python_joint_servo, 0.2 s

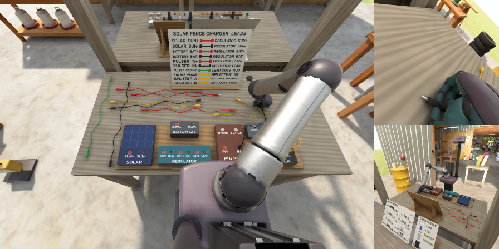R joints 38 66 23 85 85 -44 -57, 569 -295 845, 0 0 -100, 27 -96 0, 2, tips 18 33 106, 19 55 106, 7 44 73, -10 40 65, -21 39 58. Torso joints 776. Base. Head 0 62. Camera 7 152 1643, 47 0 -88, 0 -100 0
arm.servo_j([0.667, 1.157, 0.407, 1.475, 1.487, -0.768, -1.001])
arm.gripper.move(0.002)
arm.move_thumb(0.018, 0.033, 0.106)
arm.move_index(0.019, 0.055, 0.106)
arm.move_middle(0.007, 0.044, 0.073)
arm.move_ring(-0.010, 0.040, 0.065)
arm.move_little(-0.021, 0.039, 0.058)
torso.move(0.776)
base.move(0.000, 0.000, 0.000)
head.move(-0.001, 1.081)

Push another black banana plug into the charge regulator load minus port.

arm.servo_j([0.671, 1.145, 0.411, 1.482, 1.498, -0.771, -1.014])
arm.gripper.move(0.000)
arm.move_thumb(0.021, 0.055, 0.092)
arm.move_index(0.024, 0.034, 0.091)
arm.move_middle(0.007, 0.044, 0.070)
arm.move_ring(-0.010, 0.040, 0.062)
arm.move_little(-0.021, 0.039, 0.056)
